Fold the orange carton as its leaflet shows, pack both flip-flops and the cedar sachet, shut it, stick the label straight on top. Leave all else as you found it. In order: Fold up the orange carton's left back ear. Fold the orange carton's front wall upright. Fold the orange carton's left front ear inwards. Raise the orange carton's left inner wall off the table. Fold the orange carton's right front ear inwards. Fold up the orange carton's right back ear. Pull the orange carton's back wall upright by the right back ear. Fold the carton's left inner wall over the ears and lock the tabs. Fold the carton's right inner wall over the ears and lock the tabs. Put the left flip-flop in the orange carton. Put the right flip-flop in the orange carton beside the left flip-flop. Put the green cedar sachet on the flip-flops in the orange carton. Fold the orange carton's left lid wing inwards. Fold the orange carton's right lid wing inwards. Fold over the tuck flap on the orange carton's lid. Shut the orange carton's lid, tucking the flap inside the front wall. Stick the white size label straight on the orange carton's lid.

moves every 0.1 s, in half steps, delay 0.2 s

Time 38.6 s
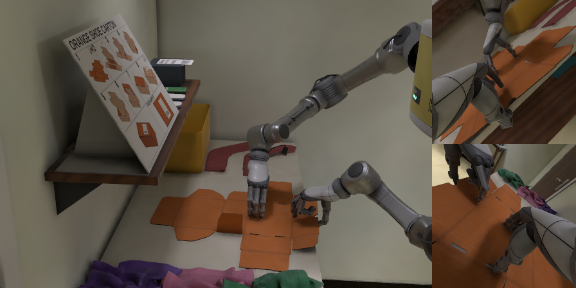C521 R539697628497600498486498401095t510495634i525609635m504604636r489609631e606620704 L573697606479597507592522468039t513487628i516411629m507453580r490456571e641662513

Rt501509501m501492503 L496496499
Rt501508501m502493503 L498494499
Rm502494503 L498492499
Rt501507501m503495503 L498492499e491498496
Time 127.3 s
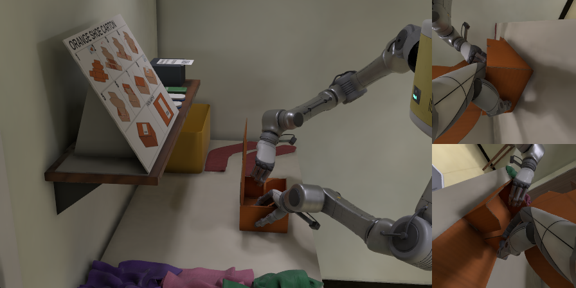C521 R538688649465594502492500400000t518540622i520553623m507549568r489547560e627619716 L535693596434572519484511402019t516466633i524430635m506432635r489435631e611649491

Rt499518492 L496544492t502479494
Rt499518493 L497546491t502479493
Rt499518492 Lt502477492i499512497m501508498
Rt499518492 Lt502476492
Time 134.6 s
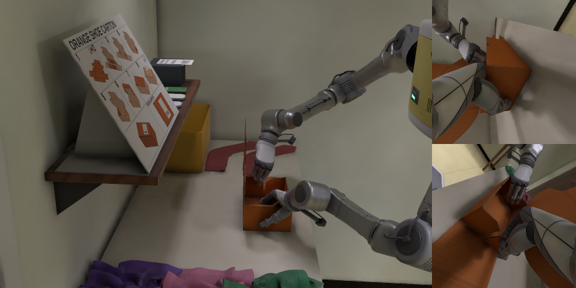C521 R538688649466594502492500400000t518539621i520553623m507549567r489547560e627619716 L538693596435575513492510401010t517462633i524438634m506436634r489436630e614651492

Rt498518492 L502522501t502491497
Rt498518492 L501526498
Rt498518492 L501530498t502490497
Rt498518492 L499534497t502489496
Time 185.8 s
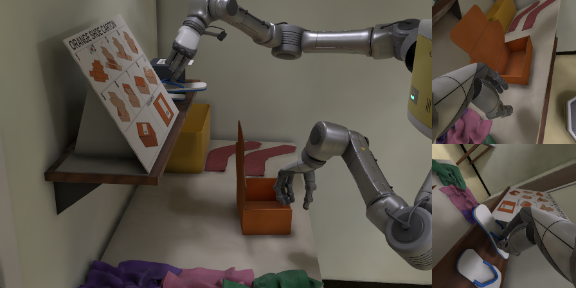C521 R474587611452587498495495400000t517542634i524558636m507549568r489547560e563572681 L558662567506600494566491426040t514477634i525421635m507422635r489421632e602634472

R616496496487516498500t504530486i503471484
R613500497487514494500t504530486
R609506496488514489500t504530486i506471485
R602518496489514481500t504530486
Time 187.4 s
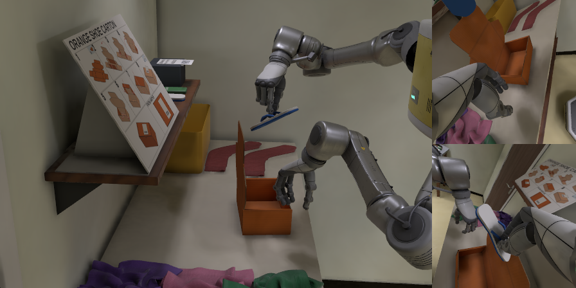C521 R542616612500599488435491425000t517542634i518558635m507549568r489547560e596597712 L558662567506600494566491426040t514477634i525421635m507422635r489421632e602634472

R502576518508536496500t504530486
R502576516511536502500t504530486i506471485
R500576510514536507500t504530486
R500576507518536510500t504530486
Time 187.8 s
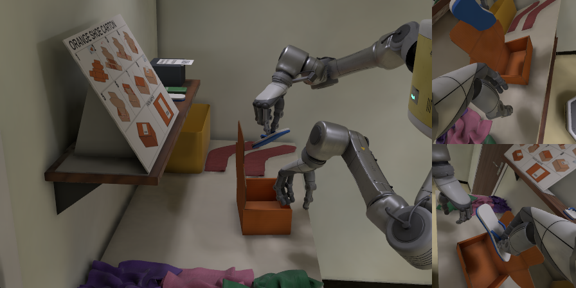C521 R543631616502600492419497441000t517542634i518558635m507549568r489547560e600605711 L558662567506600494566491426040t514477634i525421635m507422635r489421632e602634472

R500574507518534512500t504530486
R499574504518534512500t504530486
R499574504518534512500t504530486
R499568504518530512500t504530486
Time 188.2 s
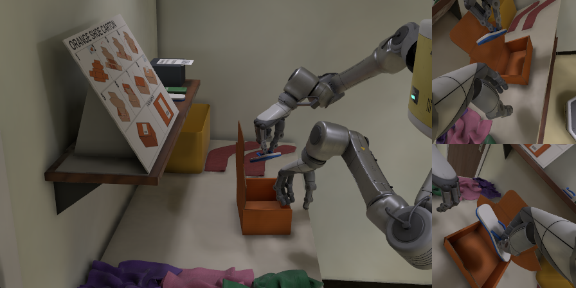C521 R542646619495600503407497463000t517542634i518558635m507549568r489547560e605619705 L558662567506600494566491426040t514477634i525421635m507422635r489421632e602634472

R499560504517526511500t504530486
R501542503512520508500t504530486
R500520500t504530486
Rt503527488i505475488
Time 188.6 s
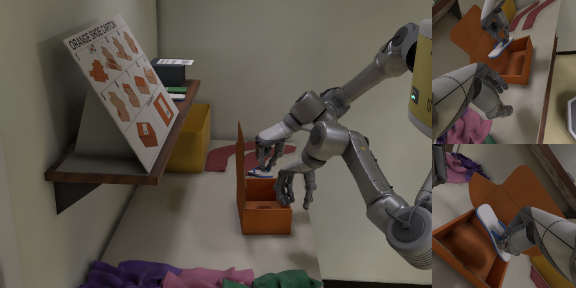C521 R541660620490598516402493483000t517542634i518558635m507549568r489547560e608631696 L558662567506600494566491426040t514477634i525421635m507422635r489421632e602634473

Rt502519493i503482493m500500499
Rt502514495i502487495
Rt502514495
Rt502513495
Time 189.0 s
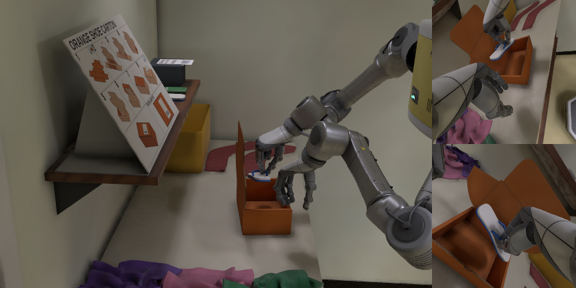C521 R541662620490598517401492485000t517543634i517559636m507549567r489547560e609633694 L558662567506600494566491426040t514477634i525421635m507422635r489421632e602634472

R501498498t502513495m500500501
hold
R501498498
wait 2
R496526499502500501500
R491556499e509512494
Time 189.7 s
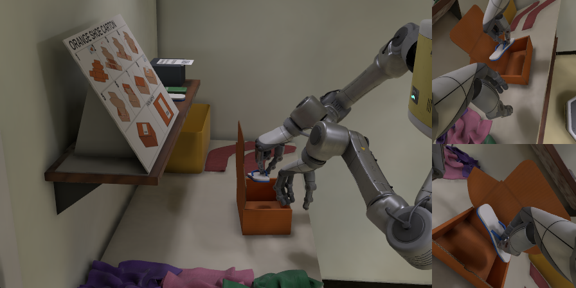C521 R541662620489598517401492485000t517542634i517559636m507549568r489547560e608633693 L558662567506600494566491426040t514477634i525421635m507422635r489421632e602634472

R488578499503502502500t502515495i503484494e511516491
R486582500503502502500t502518493i503481492
R488576499504500501500t502521491i504478490
R492562497t503524490i505476489
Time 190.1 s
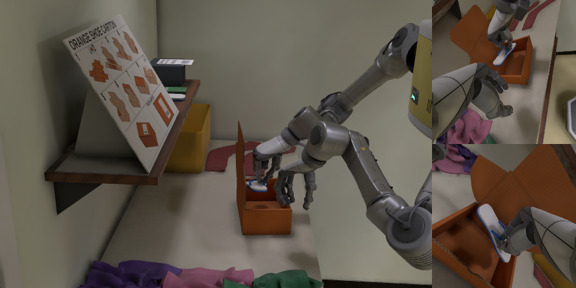C521 R539672620489598519401492485000t517542634i517559636m507549568r489547560e610635692 L558662567506600494566491426040t514477634i525421635m507422635r489421632e602634472

R494546498503500502500t503527488i505473487
R496536499t504530486i506470485
R498530499502500501500t503526488i505474487
R498528499502500501500t502518493i503481492m500500499
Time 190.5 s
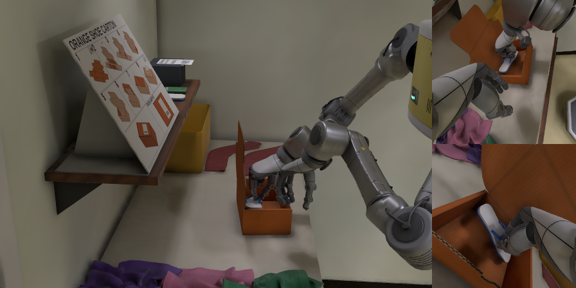C521 R536686620489597522401492485000t517543634i518559636m507549568r489547560e612639688 L558662567506600494566491426040t514477634i525421635m507422635r489421632e602634472

R497526501t501513496i502486495e497502493
R497524501502500501500t501513496
R500514500502500501500t501513495
Rt501513495
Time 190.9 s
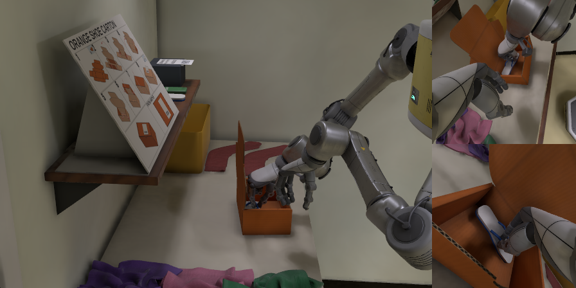C521 R536692620489597523401492485000t517543634i517559636m507549567r489547560e613640687 L558662567506600494566491426040t514477634i525421635m507422635r489421632e602634472

Rt501513495i503485494
Rt501513495
Rt501510497i502489496
Rt500504499i500496499
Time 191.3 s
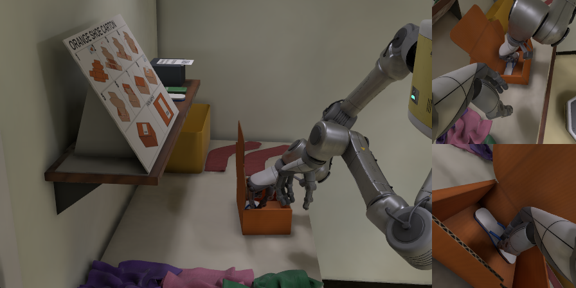C521 R535694620488596524401492485000t517543634i517560636m507549567r489547560e613640687 L558662567506600494566491426040t514477634i525421635m507422635r489421632e602634472

Rt500500499i499501500
Rt500499500
Ri500501500
Rt500499500
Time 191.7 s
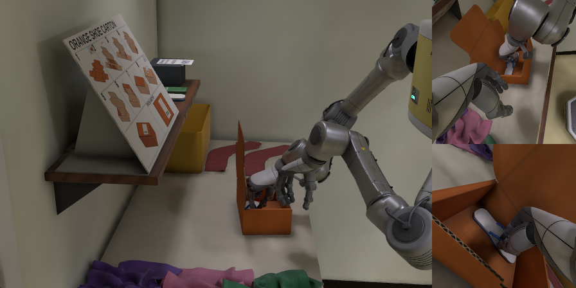C521 R535694620488596524401492485000t517542634i517561636m507549567r489547560e613641687 L558662567506600494566491426040t514477634i525421635m507422635r489421632e602634472

Rt500498500i500503500
Rt499493500i499507499m500498503r500499503
Rt499494500i499505499m500499504r500497506
Rt499496500m500499508r500497508
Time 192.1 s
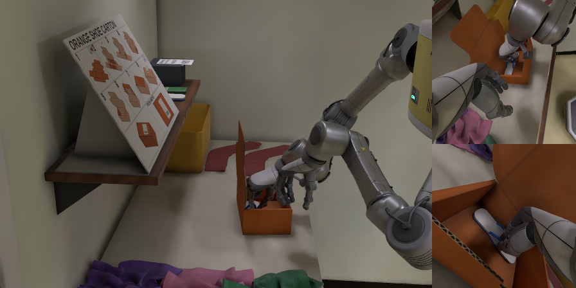C521 R535694620488596524401492485000t517540634i517562636m507549567r489547560e613640687 L558662567506600494566491426040t514477634i525421635m507422635r489421632e602634472

Rt500499500m500499505r500498507
Rm500497505r500500505
Ri500499500m500499504r500500503
Rr500500502
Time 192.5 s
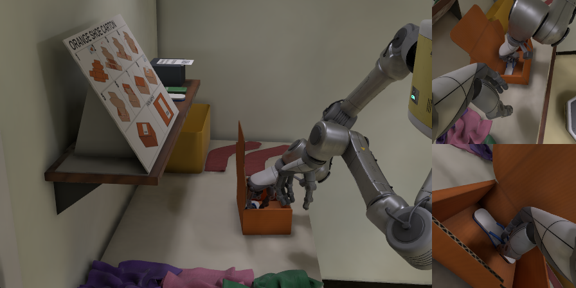C521 R535694620488596524401492485007t516534634i517567635m507547574r489543569e613640687 L558662567506600494566491426040t514477634i525421635m507422635r489421632e602634472

hold
R502496501t500498500i500502500m500501502
R503480499
R504462501
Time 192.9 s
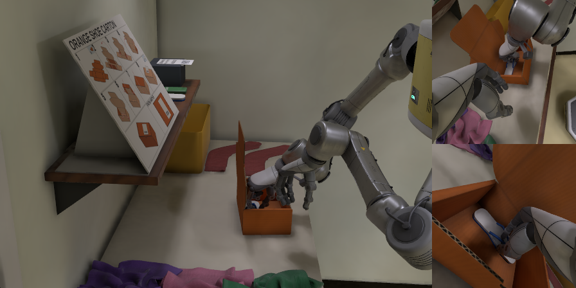C521 R535694620488596524401492485006t516534634i517567635m507546578r489543571e613640687 L558662567506600494566491426040t514477634i525421635m507422635r489421632e602634472

R506446502m499501501
R506438502500498500500
R506428502502494501500e478474519
R505420503503488499500
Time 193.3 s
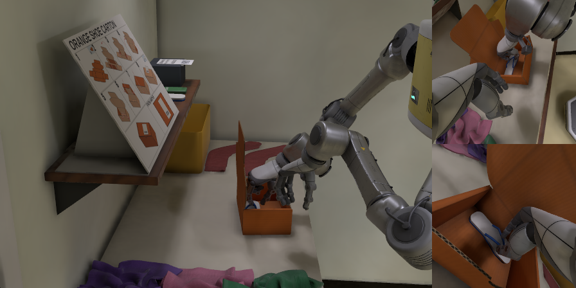C521 R536686620488596524402491485009t516532634i517569635m507547580r489543571e612639689 L558662567506600494566491426040t514477634i525421635m507422635r489421632e602634472

R504412508504482501500
R503406509504476501500
R504400512506470502500e471436550
R502396516506464502500e469422556
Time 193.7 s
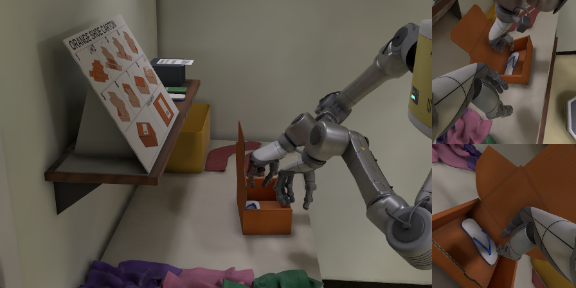C521 R537671621486596524403491477009t516532634i517569635m506547580r489543571e608633693 L558662567506600494566491426040t514477634i525421635m507422635r489421632e602634472

R499394516504462501500e472414556
R494394515504464501500e476410554
R490396515503464499500e476400549
R483400515501464496500e479394549
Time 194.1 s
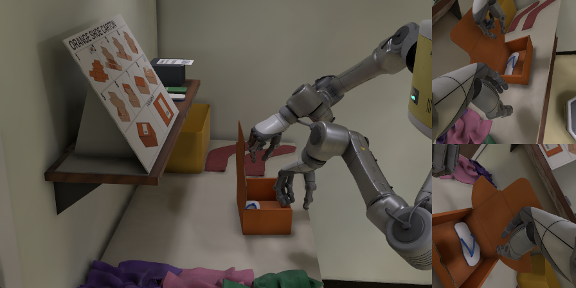C521 R536650624478595524412491454009t516532634i517569635m506547580r489543571e603618704 L558662567506600494566491426040t514477634i525421635m507422635r489421632e602634472

R474402516498464492500e483390544
R469402518496464488500
R464404517497464486500
R462404518495464487500
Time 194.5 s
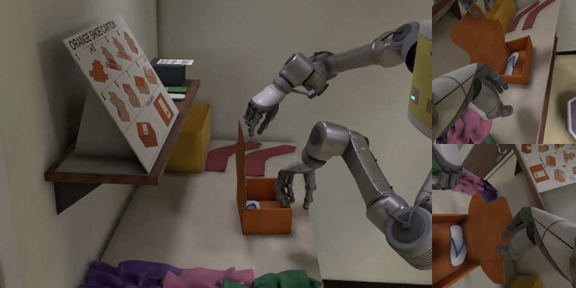C521 R533630627475595519426494433009t516532634i517569635m506547580r489543571e599597714 L558662567506600494566491426040t514477634i525421635m507422635r489421632e602634472

R458406515496466488500
R453410512495468489500
R446418505497472493500
R437430496498478499500
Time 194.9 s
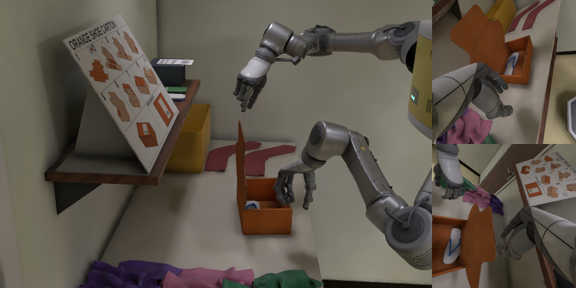C521 R524608631481598511448499414009t516532634i517569635m506547580r489543571e595572718 L558662567506600493566491426040t514477634i525421635m507422635r489421632e602634472

R426442488501482506500
R416452482503486509500
R409458477505490513500
R406462475506492516500
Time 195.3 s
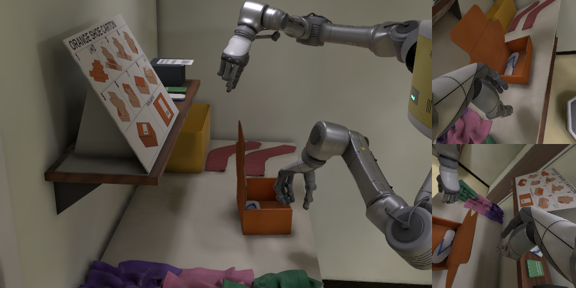C521 R511596630480598507461498408009t516532634i517569635m506547580r489543571e588567713 L558662567506600493566491426040t514477634i525421635m507422635r489421632e602634473

R406464475505492518500
R406466475505492518500
R408468476505492518500
R409472477505494518500
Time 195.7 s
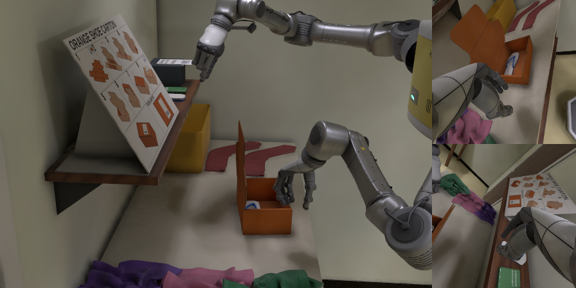C521 R491588626471595508469498405009t516532634i517569635m506547580r489543571e575565700 L558662567506600493566491426040t514477634i525421635m507422635r489421632e602634473

R417484480506494516500
R428500485507494514500
R446518495505494513500
R461528500505496511500
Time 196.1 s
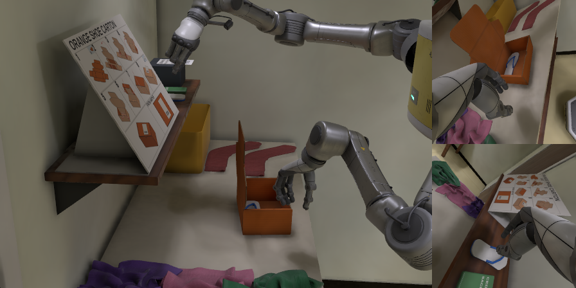C521 R471582621460591509474498403009t516532634i517569635m506547580r489543571e566562686 L558662567506600493566491426040t514477634i525421635m507422635r489421632e602634472

R481522504
hold
hold
hold
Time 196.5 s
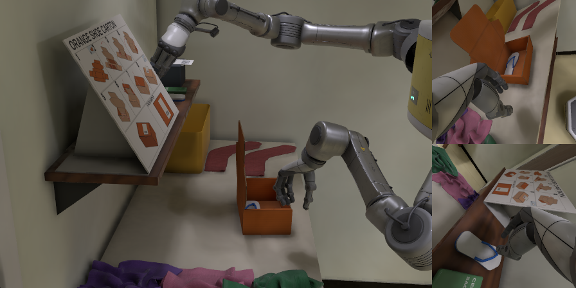C521 R461586621455589511478500403009t516532634i517569635m506547580r489543571e562564679 L558662567506600494566491426040t514477634i525421635m507422635r489421632e602634472

hold
hold
R493516500
R483534503
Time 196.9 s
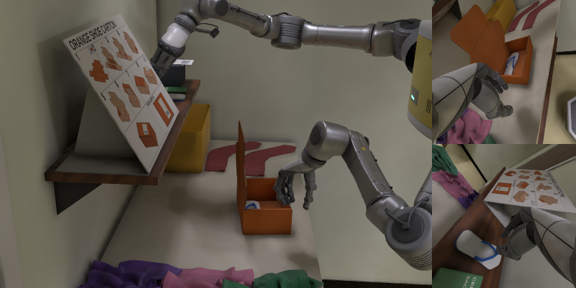C521 R462586621454588511478500403009t516532634i517569635m506547580r489543571e562564680 L558662567506600494566491426040t514477634i525421635m507422635r489421632e602634472

R479544503
R479544505e493516478
R483538503e495514479
R488528504e495508482
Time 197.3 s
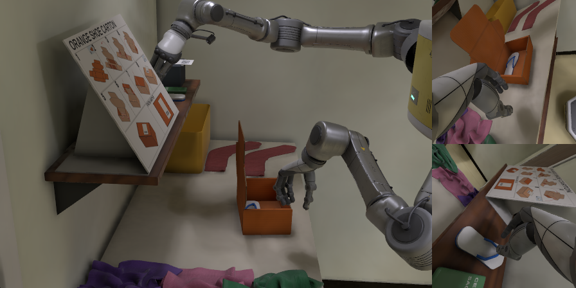C521 R458592621454588511478500403009t516532634i517569635m506547580r489543571e561566677 L558662567506600494566491426040t514477634i525421635m507422635r489421632e602634472

R493520503
R496510502
R500506500
hold
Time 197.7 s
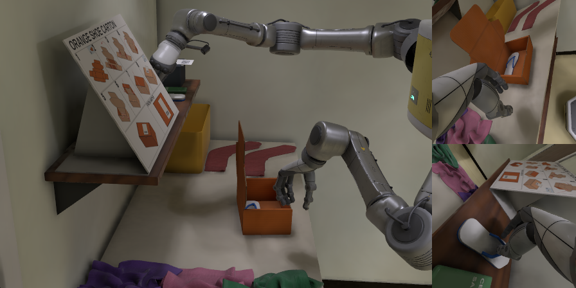C521 R455599622454588511478500403009t516532634i517569635m506547580r489543571e561568675 L558662567506600494566491426040t514477634i525421635m507422635r489421632e602634472

hold
Rt500503500i500497500
Rt501504500i500495500
Ri500495500
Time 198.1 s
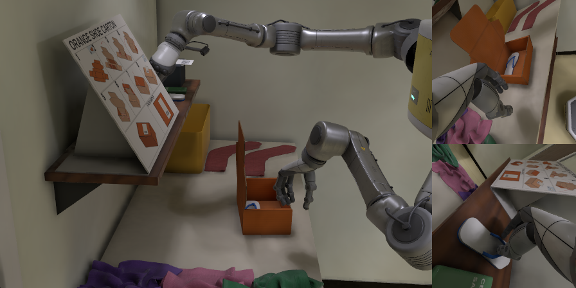C521 R454600622454588511478500403009t516533634i517569636m506547580r489543571e560569674 L558662567506600494566491426040t514477634i525421635m507422635r489421632e602634472

Rt501505500i500495500
Rt501505500i501495500
Rt501505500i501495500
Rt501507500i500499500
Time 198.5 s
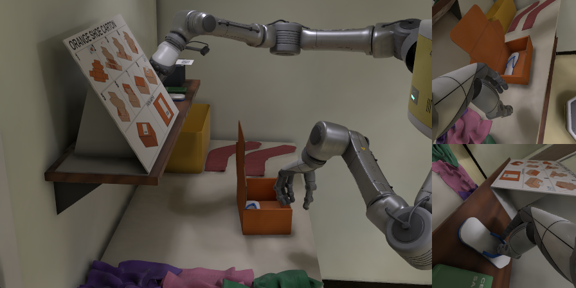C521 R454600622454588511477500403005t516534635i517563636m506547580r489543571e560568674 L558662567506600494566491426040t514477634i525421635m507422635r489421632e602634472

Rt501507499
Rt502508499
Rt502509499
hold
Rt501508497i501493498
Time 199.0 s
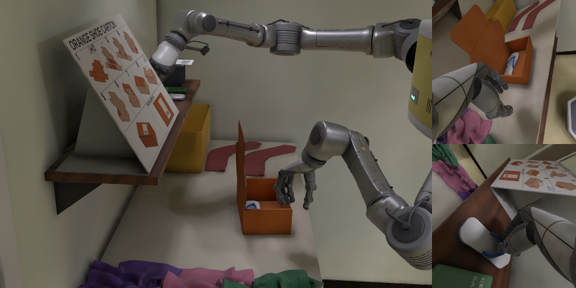C521 R454600622454588511477500403001t516538635i517562636m506547580r489543571e560568674 L558662567506600494566491426040t514477634i525421635m507422635r489421632e602634472

Rt501511496i502489497m500500498r500500498
Rt501513496i502487496m501500496r500500497
Rt501513496i502487496r500500497
Rt501514495m500500497r500500497
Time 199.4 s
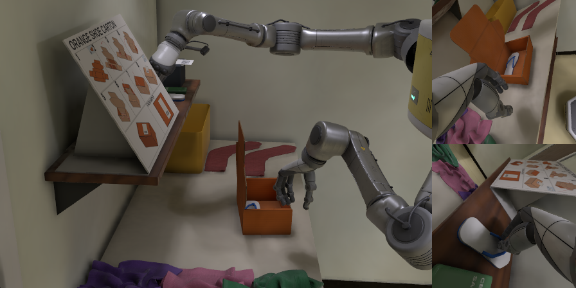C521 R454600622454588511478500403000t517542635i517560636m506547579r489544570e560568674 L558662567506600494566491426040t514477634i525421635m507422635r489421632e602634472

Rt501515495i502486495m500500498r500501498
Rt502516494i503485494m500500498r500501498
Rt502517494i503484494m500500498r500501498
R503500499t502518493i503483493m500500498
R503496499t502519493i503482493
R504488501t502520492i503481492m500500499r500500499
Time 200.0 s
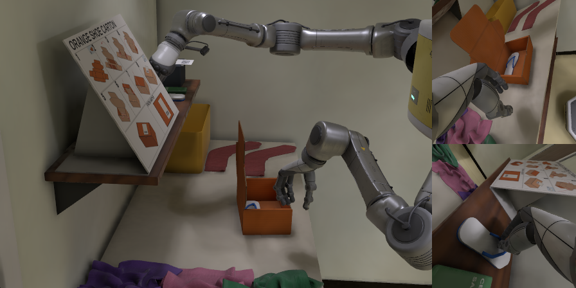C521 R454600622454588511478500403000t517542635i518559636m507548574r489545566e560568674 L558662567506600494566491426040t514477634i525421635m507422635r489421632e602634472

R507476500t502521492i503480492m500500498
R512464501t502519493i503482493m500500497r500501497
R514456500t502515494i503485494m500500497
R514452500t502515495m500501497r500501497
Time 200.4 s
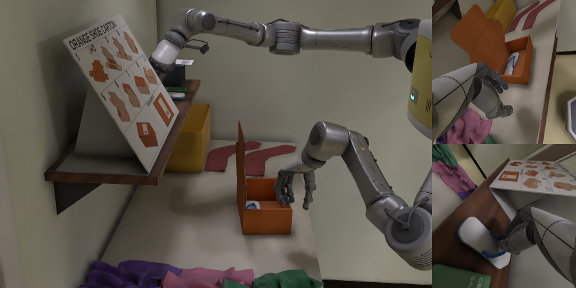C521 R455597622454588511478500403000t517543634i517559636m507548572r489545564e560567675 L558662567506600494566491426040t514477634i525421635m507422635r489421632e602634472

R512454501t502515495
R510466500t501516494r500501499
Rt502516494m500500499
Rt502516494
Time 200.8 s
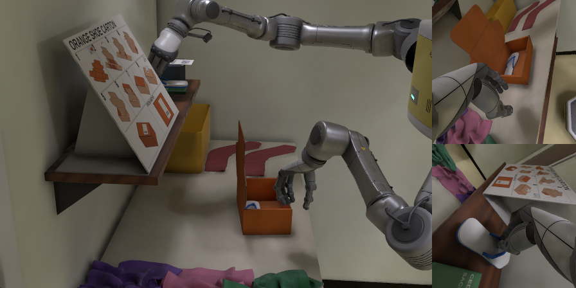C521 R457588622454588511478500403000t517542635i518559636m507549569r489546561e561563676 L558662567506600494566491426040t514477634i525421635m507422635r489421632e602634472

R503498499t502515494
Rt502515494
R520494499497502501500t502515495
R550492500493502500500
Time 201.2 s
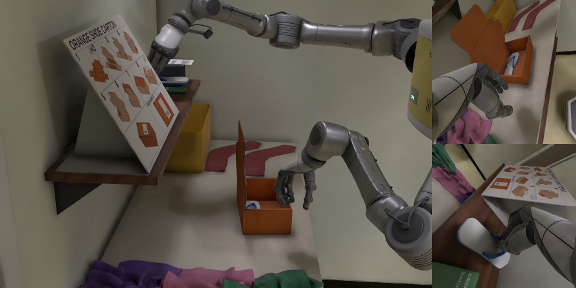C521 R457587622454588511478500403000t517542634i518559636m507549568r489547561e561563676 L558662567506600494566491426040t514477634i525421635m507422635r489421632e602634472

R579490505491502499500
R598490506488502497500t502519493i502483493
R608490505486502495500t503522491i503480491e550516580
R610488505483504496500t503525490i504477490e552514576
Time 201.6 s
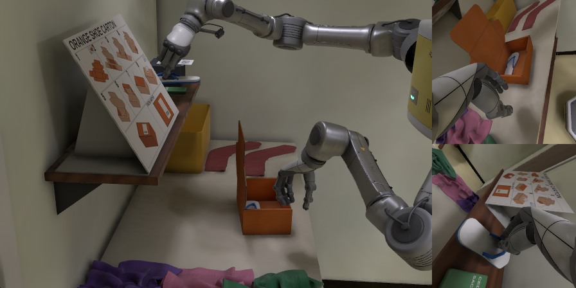C521 R468586622455589507476496403000t517542635i518559636m507549568r489547561e565565685 L558662567506600494566491426040t514477634i525421635m507422635r489421632e602634472

R610490502485504494500t504528488i505474488e556512571
R608496501485506494500t504530486i504471485
R601504501487510491500t504531486i505469484
R594514501488516489500t504530486
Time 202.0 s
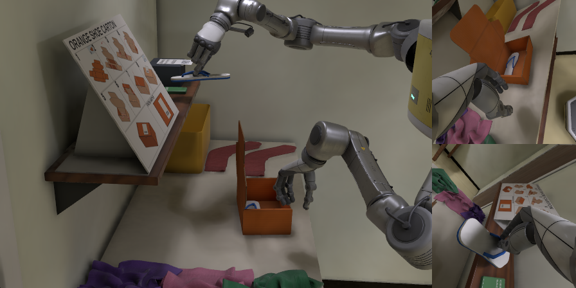C521 R490584622456590499473486405000t517543634i518559636m507549568r489547561e577568702 L558662567506600494566491426040t514477634i525421635m507422635r489421632e602634472

R585526499489522488500t504530486
R579538498491528484500t504530486
R574544497492532483500t504530486
R572546498492532483500t504530486
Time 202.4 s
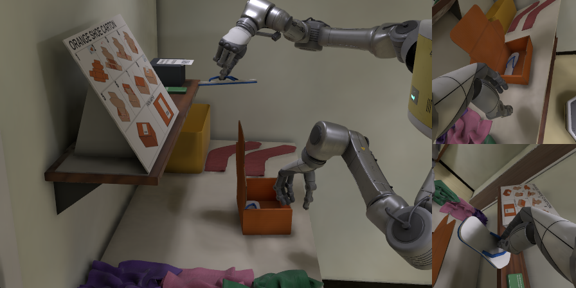C521 R509588622462592497459480411000t517543634i517559636m507549568r489547561e587571712 L558662567506600494566491426040t514477634i525421635m507422635r489421632e602634472

R573546499492532483500t504530486
R573546499492534483500t504530486
R569548498494534484500t504530486
R560552497495534487500t504530486
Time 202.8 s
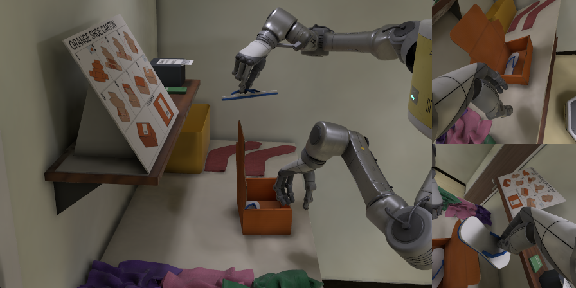C521 R524598622473596499437482424000t517543634i517559636m507549568r489547561e594577716 L558662567506600494566491426040t514477634i525421635m507422635r489421632e602634472

R549560495495534489500t504530486
R539566492494536491500t504530486
R530572491495536497500t504530486e505612460
R522576488496536499500t504530486e511634445
